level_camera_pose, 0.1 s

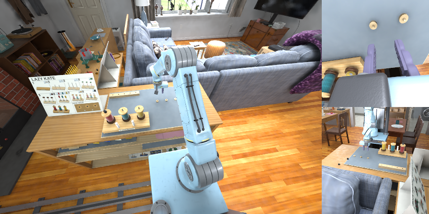R -25 595 615, 0 100 -1, 99 0 15, 33. Base. Head -10 52. Camera 716, 0 79 62, 100 0 0
R494649404500600499599500515033 B500500500 E500500

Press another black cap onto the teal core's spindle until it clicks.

R505652411500600500599500515033
